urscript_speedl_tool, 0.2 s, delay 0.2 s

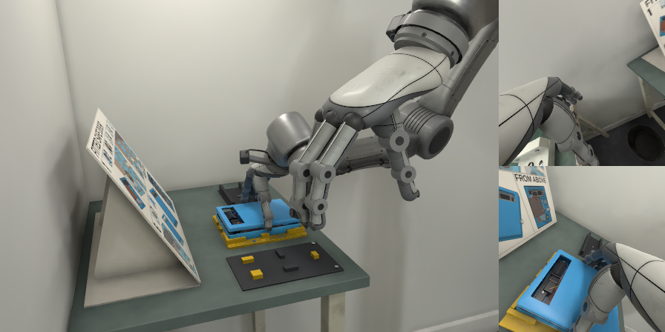R -3 375 891, -15 99 1, -26 -5 96, 104, tips 8 -19 128, 26 117 133, 7 116 134, -11 117 130. L 101 158 406, 0 100 0, 92 0 39, 104, tips 9 10 133, 25 -112 135, 6 -113 135, -11 -113 131. Base. Camera 410, -1 29 96, 100 4 0

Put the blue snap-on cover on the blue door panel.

speedl(in_tool([-0.001, -0.001, 0.002, 0.00, 0.00, 0.00]), a=5) # right
rq_move(0) # right
set_thumb([0.000, 0.000, 0.000]) # right
set_index([0.000, 0.000, 0.000]) # right
set_middle([0.000, 0.000, 0.000]) # right
set_ring([0.000, 0.000, 0.000]) # right
speedl(in_tool([0.000, 0.000, 0.000, 0.00, 0.00, 0.00]), a=5) # left
rq_move(0) # left
set_thumb([0.000, 0.000, 0.000]) # left
set_index([0.000, 0.000, 0.000]) # left
set_middle([0.000, 0.000, 0.000]) # left
set_ring([0.000, 0.000, 0.000]) # left
set_base([0.000, 0.000, 0.00])
